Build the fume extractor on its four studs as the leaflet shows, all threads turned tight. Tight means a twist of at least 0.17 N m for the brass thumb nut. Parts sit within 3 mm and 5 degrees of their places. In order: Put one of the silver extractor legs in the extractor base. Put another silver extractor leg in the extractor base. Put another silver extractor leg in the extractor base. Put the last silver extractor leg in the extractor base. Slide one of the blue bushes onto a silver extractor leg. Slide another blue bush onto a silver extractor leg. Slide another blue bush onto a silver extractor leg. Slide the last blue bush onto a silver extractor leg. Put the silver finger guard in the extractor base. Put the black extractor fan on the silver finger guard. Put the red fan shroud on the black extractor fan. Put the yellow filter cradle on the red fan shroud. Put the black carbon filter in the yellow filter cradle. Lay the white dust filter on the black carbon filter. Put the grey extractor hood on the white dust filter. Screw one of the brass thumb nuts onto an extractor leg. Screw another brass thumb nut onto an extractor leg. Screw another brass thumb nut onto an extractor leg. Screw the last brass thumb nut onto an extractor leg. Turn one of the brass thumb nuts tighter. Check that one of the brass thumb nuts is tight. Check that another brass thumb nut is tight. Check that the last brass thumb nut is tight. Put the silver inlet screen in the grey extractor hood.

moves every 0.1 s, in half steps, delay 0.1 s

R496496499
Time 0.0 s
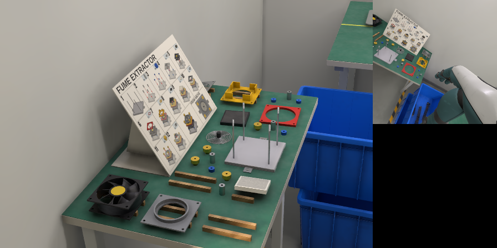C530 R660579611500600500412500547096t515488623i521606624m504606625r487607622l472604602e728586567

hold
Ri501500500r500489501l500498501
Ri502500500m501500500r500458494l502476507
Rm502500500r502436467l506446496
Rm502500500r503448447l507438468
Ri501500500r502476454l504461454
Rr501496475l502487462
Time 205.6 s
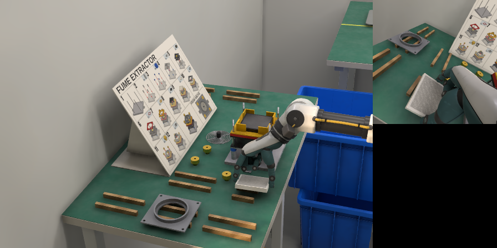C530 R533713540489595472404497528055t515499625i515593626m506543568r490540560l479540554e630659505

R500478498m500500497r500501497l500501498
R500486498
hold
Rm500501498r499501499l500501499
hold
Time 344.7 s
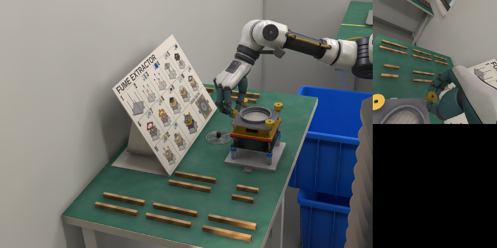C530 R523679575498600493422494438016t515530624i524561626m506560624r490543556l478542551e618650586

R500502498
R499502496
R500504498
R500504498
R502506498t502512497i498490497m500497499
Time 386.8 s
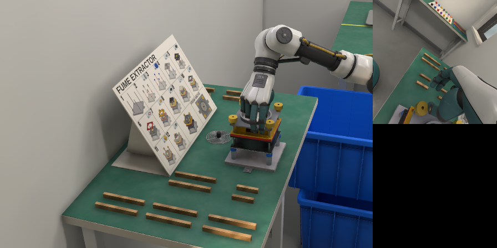C530 R542682561498600496463496407031t510529623i524574625m506575625r490540566l479539560e624653569

R533500513504476497500t503488502
R527502518505486495500t507487502
R522504519507496495500t511488502
Rt506497500
Rt502502500
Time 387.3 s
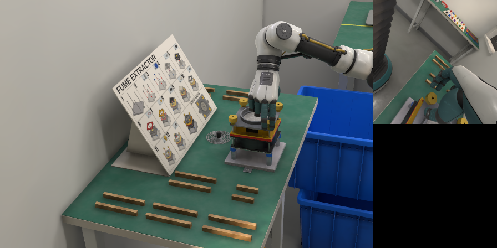C530 R548683565500600500474500403044t516515625i524574625m506575625r490540566l479539560e625652572

R500498498t500504499
R500498498
Rt499504500i500497500m500497500
Rt499504500m500496500
R502498498i500495500m500496500
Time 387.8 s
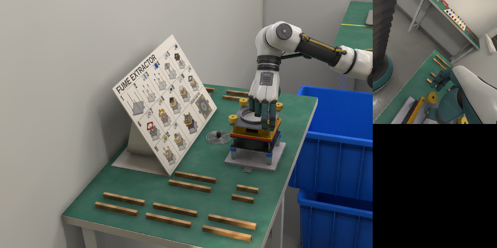C530 R547683565500600500474500404037t515520624i524572625m506572625r490540566l479539560e625652571

Rt500504500i500495500m500496500
Rt500504500i500495500m500496500
Ri500495500m500496500
Rt500504500i500495500m500496500
Rt500504500i500495500m500496500
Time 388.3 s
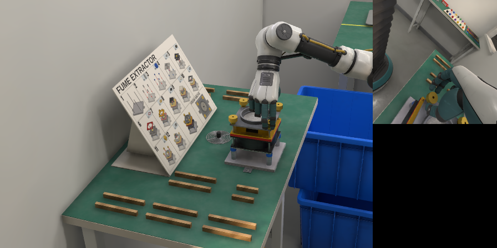C530 R547683565500600500474500404025t515525624i524564625m506566625r490540566l479539560e625652571

Rt500504500i500495500m500496500
Rt500504500i500495500m500496500
Rt500499500i500495500m500496500
Ri500499500m500496500
Rt500505499i499498499m500499499
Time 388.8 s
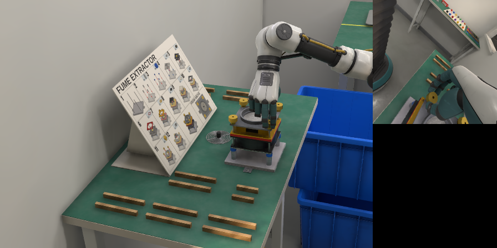C530 R547683565500600500474500404019t515526624i524559626m506561626r490540566l479539560e625652571

R500498500t501512497i499496498m500498498r500501498l500500498
R500498500500504500500t501514497i499495498m500497498r500500497l500500497
R500498498500536500500i499494498l501500497
R500498498500576500500m500495498r500500497l501500497
R500496498502600502500i498493498r500500497
R499496496502606502500t503512497m500493498l500500498
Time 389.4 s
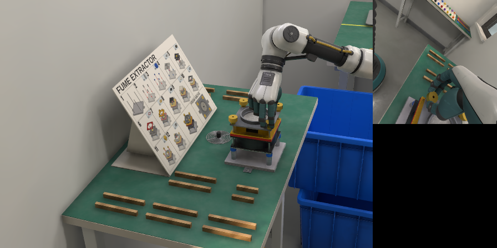C530 R547684565501600500435501424016t514530624i524559625m506563625r490540562l479539556e637652575

R499498496500606502500r500500497l500500498
R497498496500606502500l500500498
R498498498500604500500
R498498498500602500500t505512497r500501498l500501498
R498498498502604500500
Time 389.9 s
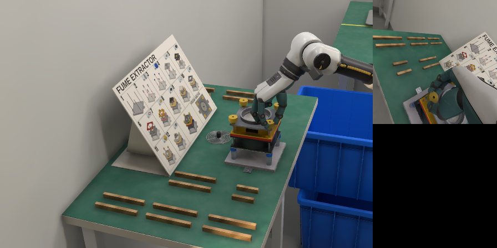C530 R547684565500600499400500497016t513530624i524559625m506563625r490540559l479539553e644665556

R498496500502604500500
R498498502502604498500t509512497m499492497r499501499l500501499
R499498506501606496500t505512497m499490496
R503498506501608496500
R503498504504608497500r500501499l500501499
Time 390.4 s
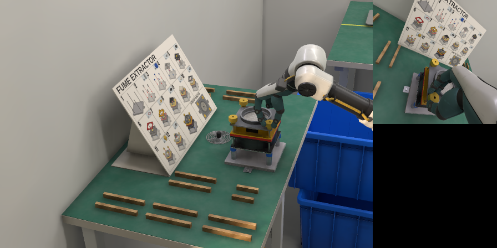C530 R546683565499600498438501578014t517531624i523556625m506564626r490541557l478541552e628670524

R504498501504608497500t499512497m500490496
R508498501502608498500
R511496502502586498500i500500501r500501499
R514496500501546496500t498507497i501502501m499490496
R514496498m499488495
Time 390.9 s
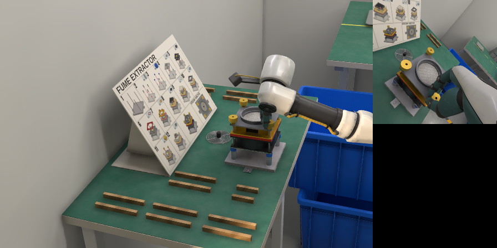C530 R545684566499600500517500599010t518534624i523554624m507564626r490543556l478542551e613665519

Rt497509497
hold
Rt496508498m499492497
Rt498503499i500499500m500497499
R507498495498498498500t500499500i500501500m500501500
R507498495498496498500t500497500i500503500m500503500
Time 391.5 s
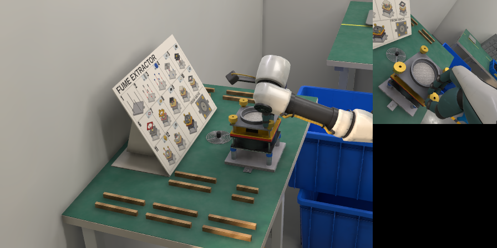C530 R546683566500600501520499598013t520532624i524555625m507564626r490543556l478542551e613665519

R506498497498488498500t499495500i500505500m500505500
R504500497500456498500t497490500i500514499m500508499r500498504l500498504
R504500497500422500500t496492500i499515499m500505499r500499503l500499503
R504498497500400500500t496496500i499511500m500502500r500498507l501498506
R502496498500394500500t497500500i499503501r500499504
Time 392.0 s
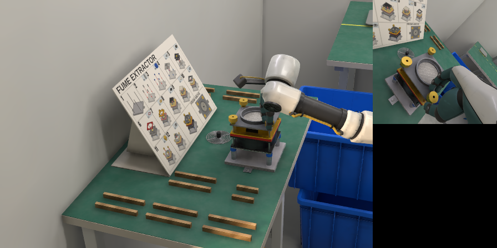C530 R547684565500600500482500598034t517522624i524571624m507571625r490541559l478541554e623669519

R499498496500392500500i500498501l500500503
R499498496500392500500r500500502l500500502
R499496496500394502500r500500502l500500502
R501496496498396500500r500500503l501499502
R501496496498398500500
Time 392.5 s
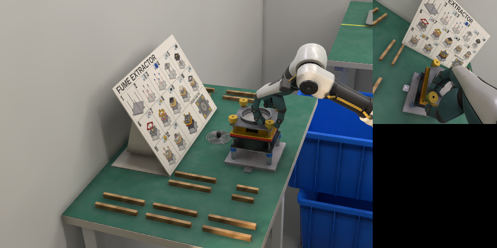C530 R547684565500600501410500543032t515523624i524570625m507571626r490540564l478540558e640669543

R502498498498396500500r500500502
R504498497498398500500
R504498497498398498500
R502496498498428500500
R498494498498466500500
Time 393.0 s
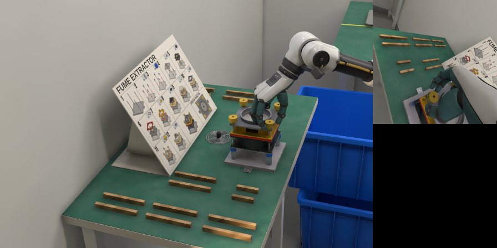C530 R547684565500600501410501456032t515523624i524570625m507571626r490540566l479539559e644655572

hold
Rt500502500i500497500m500497500
Rt500504500i500495500m500494500
Ri500495500
Rt500504500i500495500m500494499
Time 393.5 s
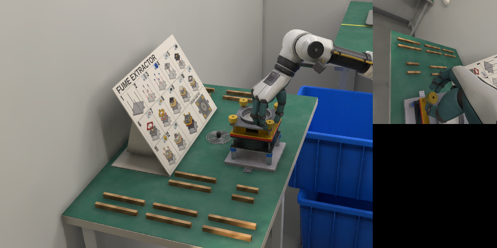C530 R547683565500600500414500449026t515525624i524567625m507567626r490540566l479539559e643654573

Rt500504500i500495500m500494500
Ri500495500m500494500
Rt500499500i500494500m499500500
Ri500494500
Rt500509498i499496499m499494498r500500499
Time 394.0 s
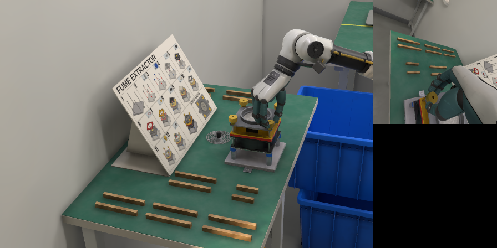C530 R547683565500600500414500449020t515527625i524561626m506563626r490540566l479539559e643654573

Rt501520495i498493497m500489496r500500497l500500498
Rl501500497
Rt502521493i498491496m500490495r500500497
R500498498500502500500m499489495r500500497l501501497
R500498498500528500500i498490496r500500497
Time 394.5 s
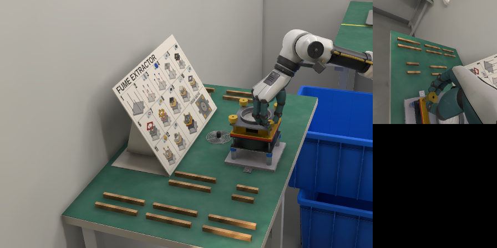C530 R547683565500600500413500451016t516530624i524560625m506561625r490540562l479540556e643654573

R500498498500568500500r500500497l500500498
R500498498500568500500t501521493m500488495r500500497l500500498
R500498498500538500500t503521493l500500498
Rt506523492i498491497m499484493r500501497l500501498
Rt507526490i498490496m498483492l500501498
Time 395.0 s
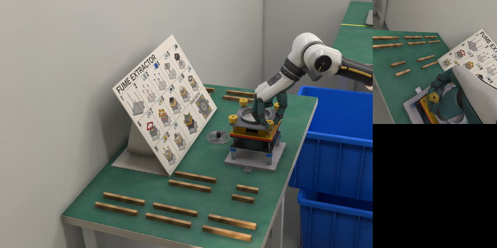C530 R547683564500600499401500485015t512530624i524558624m507562626r490540558l479540553e646661564

Rt508528489m498482491
Rr499501499l500501499
R498498502502516500500
R498498502502540500500
R498496500502558500500i497489496m502484493r500502499
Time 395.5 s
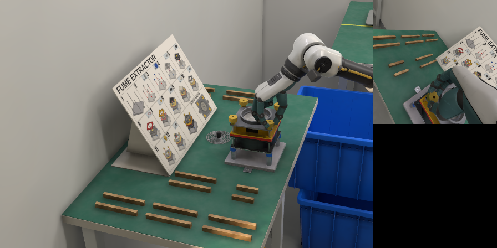C530 R547684565500600500400500503013t512532623i524558625m504561625r490541557l478541551e645663559

R498496498502564500500
R498496498500566500500t510526489m501483492
R498498500500566500500
R498498502502566498500t515527490m498481491
R500496502502566498500t519527490
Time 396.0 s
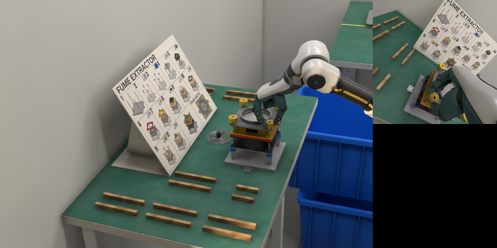C530 R546684564500600499415500552013t505532622i524557625m506562626r490543556l478541551e637671536

R500498502502566498500t521527490
R500496498502566500500t521527489i497488495m501485492
R499496494502550500500t521527489i497485494m501490495
R494496489500524500500
Ri497481492m500497499
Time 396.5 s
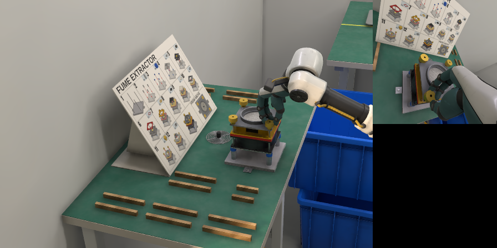C530 R548684566500600501446500584006t509535622i525562626m505551621r490543556l478541551e629670523

Rt509525490i496482493m500493497
hold
R490496490498506500500
R490496492498528500500
R490498492498550500500
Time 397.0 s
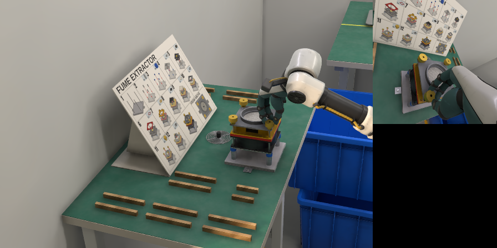C530 R548683566501600501453500589003t505538621i524561626m504551622r490543556l478541551e627670522

R490498492498562500500t512522491i497481493m501491496
R490498492498564502500
R490500492498564500500t512512496
R488502490498558500500
R488500490498536500500
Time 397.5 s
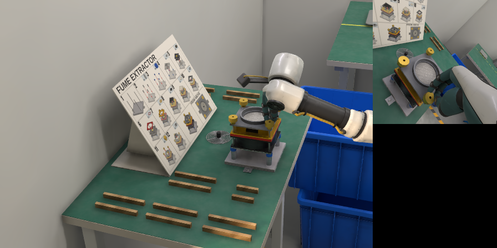C530 R548683566501600501508499600000t506550617i525557625m507554624r490543556l478541551e616666519

Ri496485494
Rt511511496i495483494m498486493
hold
Rm497485493
Rt510506498i498487495m496488494r500500501
